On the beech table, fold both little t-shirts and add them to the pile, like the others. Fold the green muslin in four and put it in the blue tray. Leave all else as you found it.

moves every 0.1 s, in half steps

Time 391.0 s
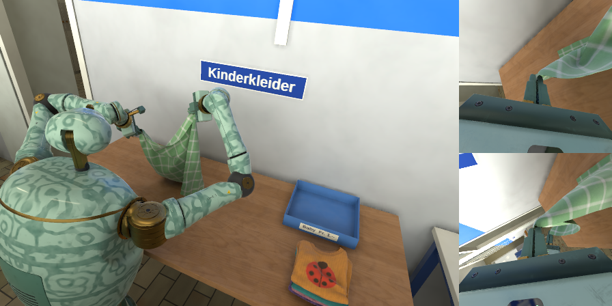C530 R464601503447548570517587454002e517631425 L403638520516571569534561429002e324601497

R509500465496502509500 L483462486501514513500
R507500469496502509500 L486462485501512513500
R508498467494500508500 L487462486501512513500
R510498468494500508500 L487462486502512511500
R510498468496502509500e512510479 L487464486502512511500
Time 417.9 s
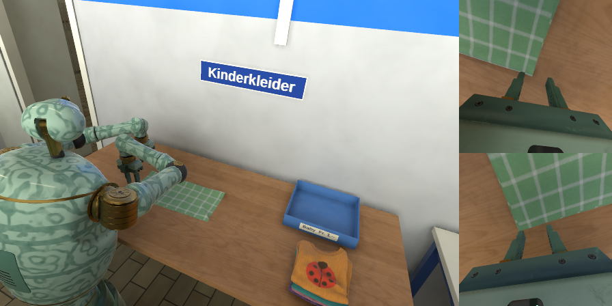C530 R394699502507600497591492459044e453653467 L399697546507600500405507530044e328652521

R472512512 L518518505497520498500
R476512510501500498500 L515516503498516499500
R481512506 L510516500500510500500
R487512505500500500500 L506518499500504500500
R492516504 L507518497500502500500
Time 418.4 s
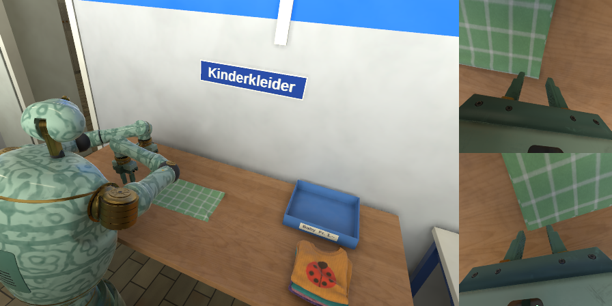C530 R389702505508600496591491459044e446655469 L403702547508600496410509542044e333655519

R493520503 L507520497
R493522500 L505522496
R494524501 L502524497
R496526502 L501524498
R497524501e492526494 L501522498
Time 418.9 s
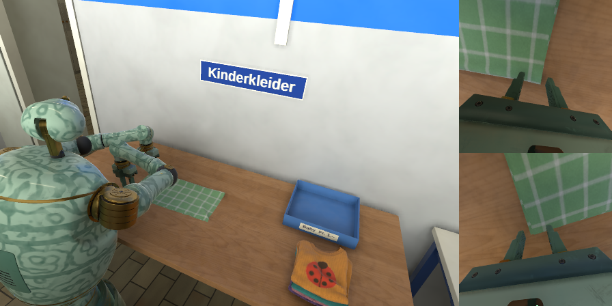C530 R387708505508600496591491459044e444660468 L404708546508600496410509543044e334658518

R498514499 L501514498
hold
hold
hold
R499506497 L500504500
R499512497 L502512501
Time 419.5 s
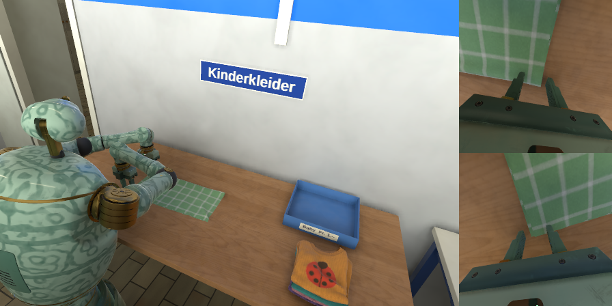C530 R387711505508600496591491459044e443663467 L404711547508600496410509543044e335660518

R499514497 L502514501
R499514497 L502514501
R499514497 L500514500
R499514497 L500512500
R499508497 L500506500
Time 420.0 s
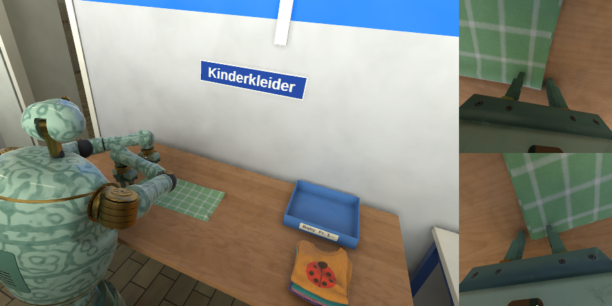C530 R387715505508600497591492459043e443665466 L404715547508600496410508543044e336661517

hold
hold
R502506497498500499492 L503504499498500499492
R505506496 L507504497
R508506496499500497492 L508504496501500498492
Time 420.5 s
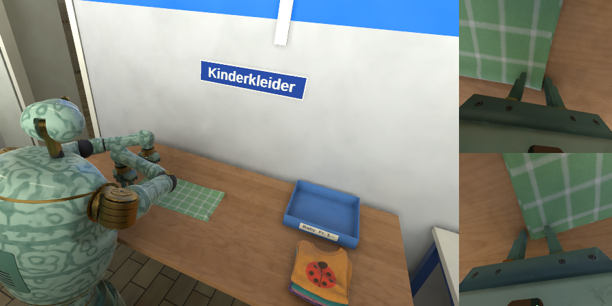C530 R387715505507600497591492459036e444665466 L404715547507600496410508542037e336661517

R509506494 L508504496
R512506494498500499492 L508502496498500499492
L511502495
R508506496498498496492 L509502497499500497492
hold
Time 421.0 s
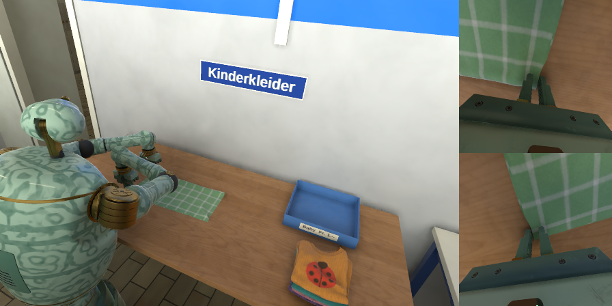C530 R388715504507600497591492459015e445666466 L406715546508600496410509542014e337661516

R506504499499500497494 L501502498500500500494
hold
R504506498500500500496 L501504498500500500497
hold
R502508501498500499497
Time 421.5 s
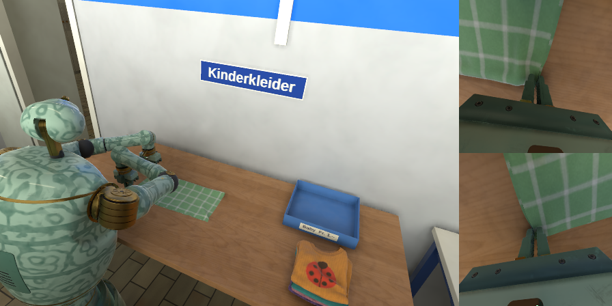C530 R388715504508600497591492459008e445665466 L406714546508600496410509542007e337661516

hold
R503508499 L499508502500500500497
hold
R502508501500500500497
hold
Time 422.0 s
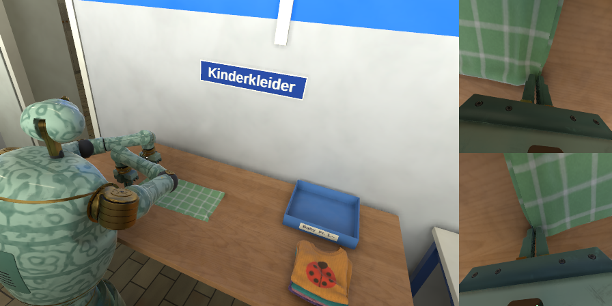C530 R388714504508600496591491459006e445665466 L407714546509600496410510542006e337661516

hold
R506500499 L500500500
R507490497 L503490499
R509484497 L507482497
R511476495500500500497 L511474495
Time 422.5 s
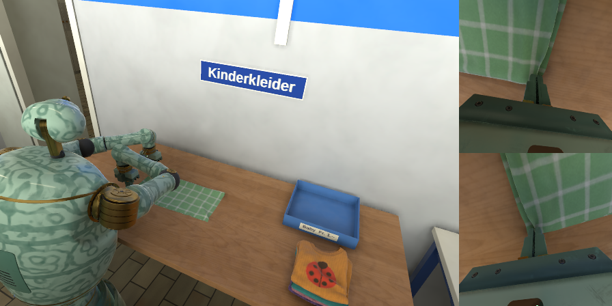C530 R390712503508600496591491459002e447663466 L408711546508600496410509542002e338660517

R515464493e517480500 L515466493502500501497
R518458491 L518458491
R522454489 L522454489501500503500
R525452488498500499500 L528452488
R528454488 L531454487501498503500
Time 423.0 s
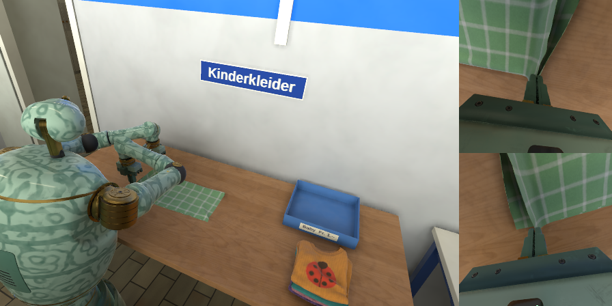C530 R396700501508600496591491459002e453655467 L414700543507600497410508542002e343653516

R528456488498500496500 L529456486
R529460486 L529460486500498500500
R528466488e523472494 L528464488499498497500
R528470488497500498500e522476493 L528468488499498494500
R528470488496498495500e519472494 L530470489498500492500
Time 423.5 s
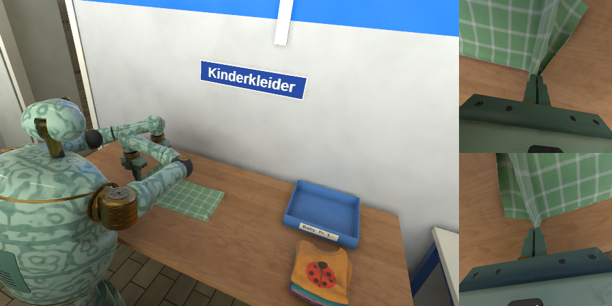C530 R404690498511599495591488460002e460645465 L422690540509600496409509540002e351647514

R529470486 L530472489498500489500
R532474486499500494500 L529474486499498487500
R532478486497500493500 L529476486499498487500
R528480488496498495500 L528478488497500486500
R517488493 L517488493497500491500
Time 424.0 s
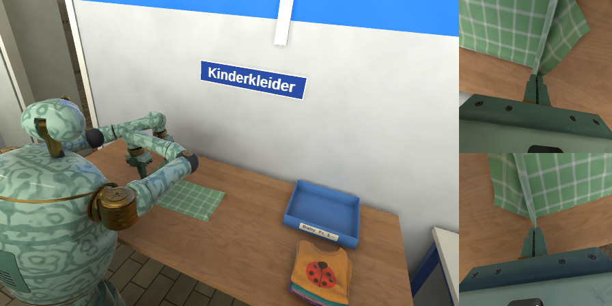C530 R412684495515599493591484461002e466637463 L430684537520598495410520539002e353645513

R507496497498500499500
L501498498
R498498499
hold
hold
R498500499 L498500499
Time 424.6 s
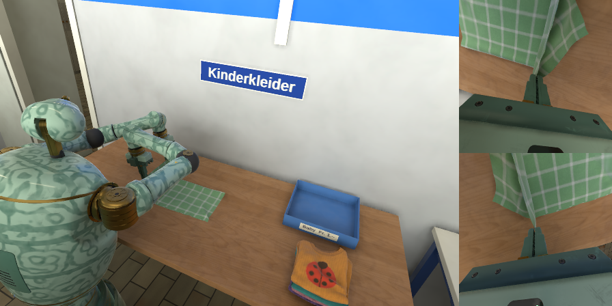C530 R412684495515599493590483461002e467637462 L430683537521598494410521539002e353645513

hold
L499500497
hold
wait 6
B500495500
B500484500
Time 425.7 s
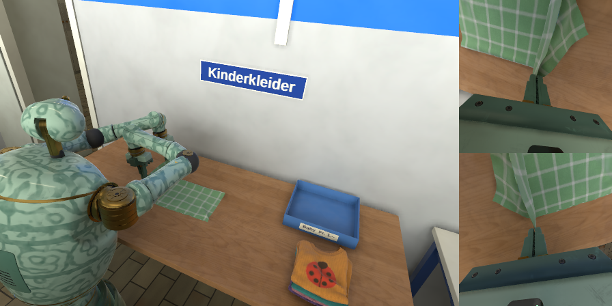C530 R412684495515599493590483461002e467637462 L430684537521598494410521539002e354645513

B500471500
B500461499
B500452499
B499446500
B499442500
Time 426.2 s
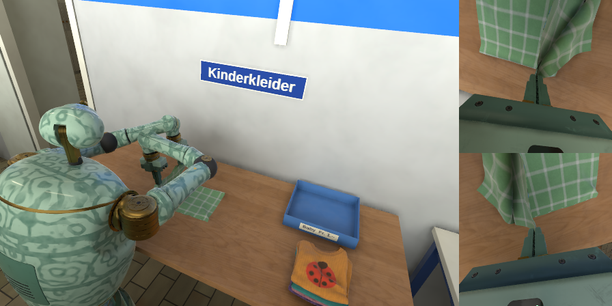C530 R433684485515599493590483461002e488637453 L451684527521598494411521539002e374645504

B500442499
B500444499
R498500499 B500449500
B500457500
B500468499
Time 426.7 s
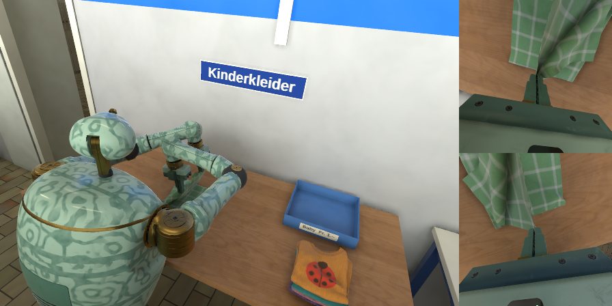C530 R459684473515599493590483461002e513637441 L477684515520598494410521539002e400645492

B500480500
hold
L494498501
hold
hold
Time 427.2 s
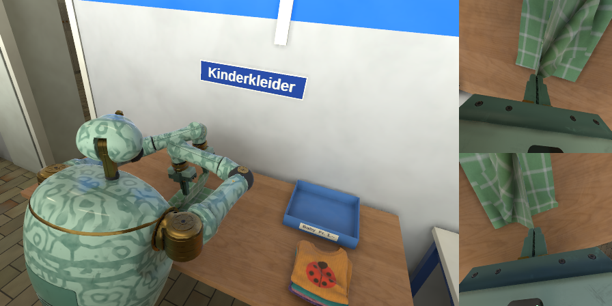C530 R463684471516599493590483461002e518637439 L481684513521598494411521539002e405645490

hold
hold
hold
hold
R511510495 L511510495499500497500
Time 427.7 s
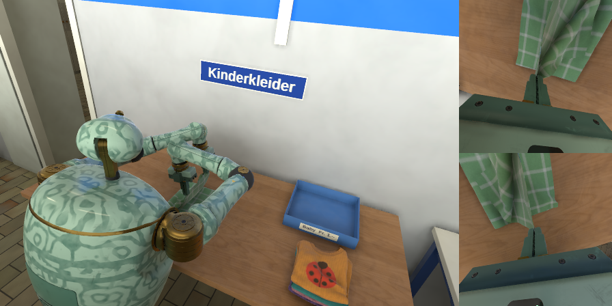C530 R463684471515599493590483461002e518637439 L481684513521598494411521539002e405645490

R523522492499500497500 L521522490499500494500
R528528491 L527528489500500493500
R526528491498500496500 L526526491500500493500
R523526492 L523524492500500493500
R524526490499498497500 L523524492
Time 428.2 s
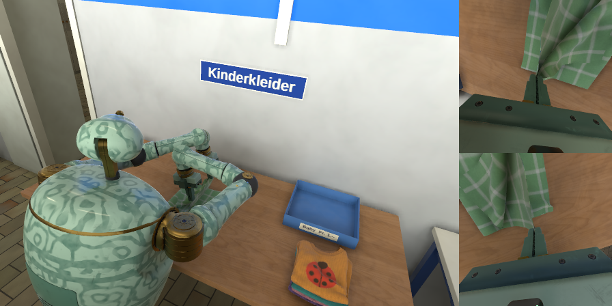C530 R470691469518598492590481461002e522641436 L488691511526596493412526539002e408649488

R523524492 L523524492501500496500
R525524493499500497500e515526486 L523524492500500493500
R522524493 L522524493500500493500
R520524492 L519522494499500494500
R520522492 L520522492501500496500
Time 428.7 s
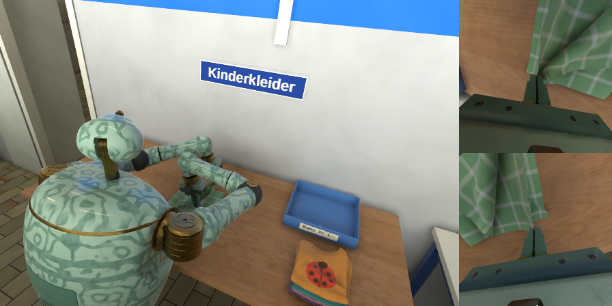C530 R476698467519598492590479462002e527648432 L494697509530595493413531539002e411652485

R519522494 L520522492502500494500
R518522495 L519522494
R516522494 L516520494501500496500
R517520493 L517520493501500496500
R517520493 L516520494501500496500
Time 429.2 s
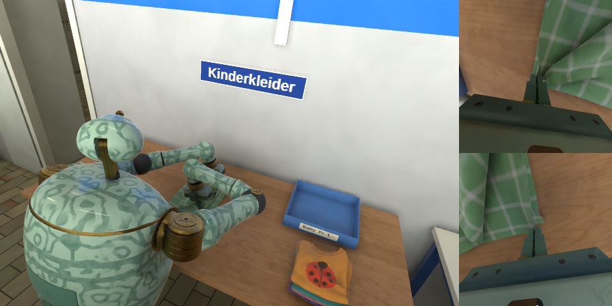C530 R481704466519598492590479462002e530653427 L499704508534594494415534540002e415655481

R516520494e509526484 L516520494501500496500
R515520496 L515518496501500496500
R515520496 L515518496501500496500
R515518496 L513516495501500496500
R508510496 L508510496
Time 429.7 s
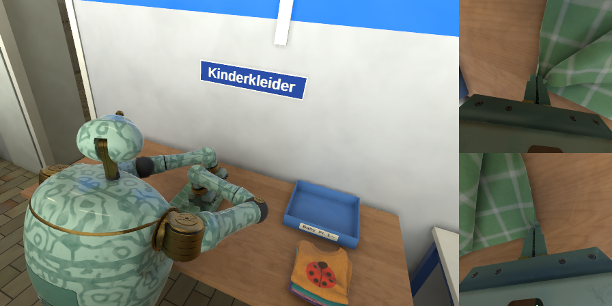C530 R486710465519598492590479462002e532659423 L503709507537593494416537540002e418657478

hold
hold
L500498500
hold
R500500500
hold
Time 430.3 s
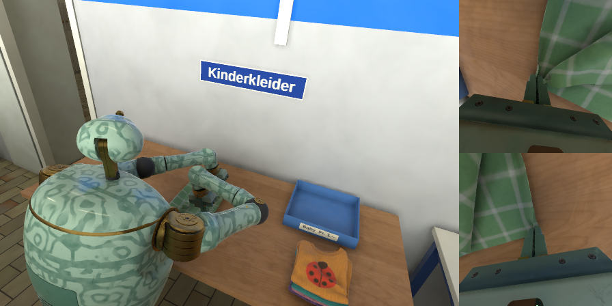C530 R486711464519598492590479462002e532659423 L504710507538592494416537540002e418657478

hold
hold
R498498499500500500518 L498500499500500500518
hold
R500500500 L500500500
hold
